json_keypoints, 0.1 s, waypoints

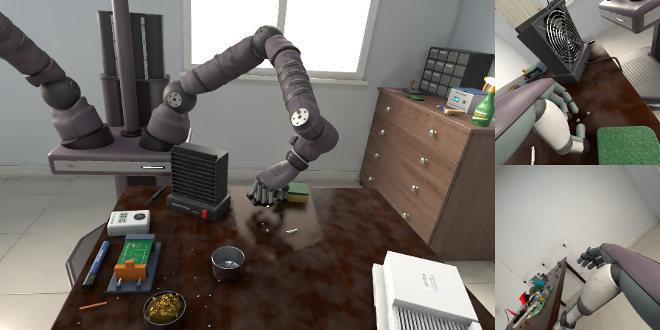R 634 -289 178, 56 81 -13, 83 -56 10, 114, tips 15 -24 137, 21 109 141, 4 109 141, -13 110 136, -28 111 118. L 422 469 3, -9 -2 -100, -23 97 0, 11, tips 16 -23 121, 16 -61 122, 7 -35 80, -8 -32 70, -22 -32 63. Camera 1174 310 486, -90 11 -42, 9 99 6
{"right": {"points": [566.4, -387.3, 194.1, 578.7, -252.2, 171.8, 689.5, -326.8, 184.7], "thumb": [15.1, -24.4, 137.4], "index": [21.1, 109.2, 140.6], "middle": [3.9, 109.5, 140.5], "ring": [-12.6, 110.0, 135.9], "little": [-28.1, 111.1, 118.1]}, "left": {"points": [432.0, 471.4, 122.3, 418.2, 483.5, 2.7, 425.4, 453.8, 2.8], "thumb": [15.6, -22.7, 121.4], "index": [16.0, -61.3, 122.5], "middle": [6.6, -35.1, 79.8], "ring": [-8.3, -31.8, 70.3], "little": [-22.0, -31.6, 63.1]}}

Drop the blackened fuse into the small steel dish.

{"right": {"points": [565.9, -387.6, 193.7, 578.1, -252.5, 171.5, 689.0, -327.0, 184.5]}, "left": {"points": [434.9, 469.3, 117.3, 421.0, 481.6, -2.3, 428.2, 451.6, -2.2], "thumb": [15.5, -22.7, 121.4], "index": [16.1, -60.4, 122.4], "middle": [6.5, -34.2, 79.9], "ring": [-8.2, -31.8, 70.4], "little": [-22.9, -31.4, 62.8]}}
